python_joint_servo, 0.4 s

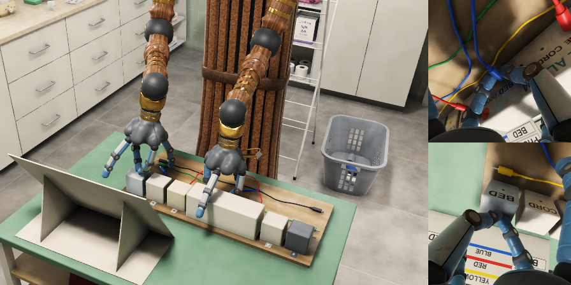R joints 27 12 -48 86 -2 -89 -30, 636 -163 956, 16 -13 -98, 63 77 0, 0, tips 0 -7 179, 115 0 176, 0 7 179, -116 0 177. L joints -69 17 71 81 -14 -75 -101, 635 100 907, 20 -3 -98, 17 98 0, 5, tips 0 13 178, 139 0 161, 9 -11 177, -140 0 161. Torso joints 694. Camera 1743 362 1854, -81 -21 -55, -28 96 5
right.servo_j([0.469, 0.210, -0.835, 1.509, -0.027, -1.549, -0.522])
right.gripper.move(0.000)
right.move_thumb(0.000, -0.007, 0.179)
right.move_index(0.115, 0.000, 0.176)
right.move_middle(0.000, 0.007, 0.179)
right.move_ring(-0.116, 0.000, 0.177)
left.servo_j([-1.204, 0.305, 1.246, 1.407, -0.252, -1.311, -1.761])
left.gripper.move(0.005)
left.move_thumb(0.000, 0.013, 0.178)
left.move_index(0.139, 0.000, 0.161)
left.move_middle(0.009, -0.011, 0.177)
left.move_ring(-0.140, 0.000, 0.161)
torso.move(0.694)

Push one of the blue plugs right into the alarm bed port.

right.servo_j([0.468, 0.209, -0.835, 1.482, -0.023, -1.517, -0.520])
right.move_thumb(0.000, -0.001, 0.175)
right.move_index(0.115, 0.000, 0.177)
right.move_middle(0.000, -0.002, 0.173)
left.servo_j([-1.198, 0.310, 1.243, 1.403, -0.253, -1.311, -1.768])
left.gripper.move(0.007)
left.move_thumb(0.000, 0.014, 0.178)
left.move_index(0.139, -0.001, 0.161)
left.move_middle(0.010, -0.013, 0.177)
left.move_ring(-0.139, 0.000, 0.161)
torso.move(0.693)
